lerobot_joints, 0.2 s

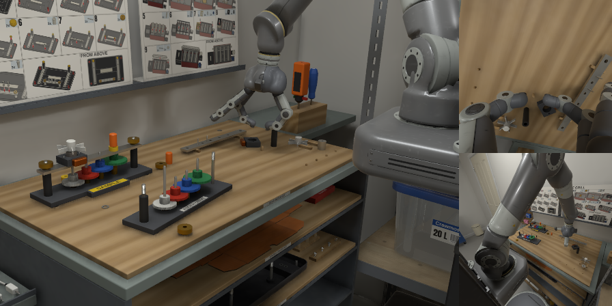R joints 43 33 28 112 -32 42 -29, 548 -163 974, 6 2 -100, 96 27 7, 26, tips 0 -26 158, 30 125 157, 0 23 160, -30 124 157. Torso joints 835. Base. Camera -183 1071 1375, 53 -79 -32, -82 -57 4
{"j1.pos": 42.8, "j2.pos": 33.0, "j3.pos": 27.8, "j4.pos": 112.3, "j5.pos": -31.7, "j6.pos": 42.4, "j7.pos": -29.3, "grip.pos": 17, "thumb_x.pos": 0.0, "thumb_y.pos": -25.9, "thumb_z.pos": 157.7, "index_x.pos": 30.3, "index_y.pos": 124.7, "index_z.pos": 157.1, "middle_x.pos": 0.0, "middle_y.pos": 23.1, "middle_z.pos": 160.3, "ring_x.pos": -30.3, "ring_y.pos": 124.3, "ring_z.pos": 157.3, "t1.pos": 835.5, "forward.pos": 0.0, "left.pos": 0.0, "turn_left.pos": 0.0}

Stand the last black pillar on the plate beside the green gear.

{"j1.pos": 46.6, "j2.pos": 36.7, "j3.pos": 26.7, "j4.pos": 107.6, "j5.pos": -33.2, "j6.pos": 43.6, "j7.pos": -34.4, "grip.pos": 17, "thumb_x.pos": 0.0, "thumb_y.pos": -26.5, "thumb_z.pos": 157.7, "index_x.pos": 30.3, "index_y.pos": 124.8, "index_z.pos": 157.2, "middle_x.pos": 0.0, "middle_y.pos": 23.2, "middle_z.pos": 160.2, "ring_x.pos": -30.3, "ring_y.pos": 124.1, "ring_z.pos": 157.6, "t1.pos": 836.2, "forward.pos": 0.0, "left.pos": 0.0, "turn_left.pos": 0.0}
